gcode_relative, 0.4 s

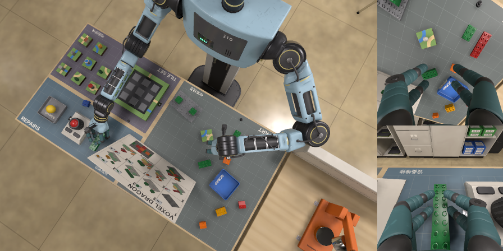R 686 -315 38, 77 2 -64, 2 -100 0, 14, tips 19 -17 129, 19 14 128, -19 21 130, -19 -21 130. L 416 220 152, 0 0 -100, -42 91 0, 46, tips 19 31 131, 19 -31 131, -19 -31 131, -19 31 131. Base. Camera 519 135 1115, -13 -9 -99, -52 85 -1

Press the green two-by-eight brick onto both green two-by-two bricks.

T1 G91 G1 X-0.6 Y-0.3 Z-0.2 A-0.3 B0.3 C0.0 S0.0
T1 M100 (thumb) 0.0 -10.4 4.9
T1 M100 (index) 0.0 17.6 7.6
T1 M100 (middle) 0.0 17.2 7.8
T1 M100 (ring) 0.0 -16.8 7.7
T2 G91 G1 X-0.2 Y0.3 Z0.0
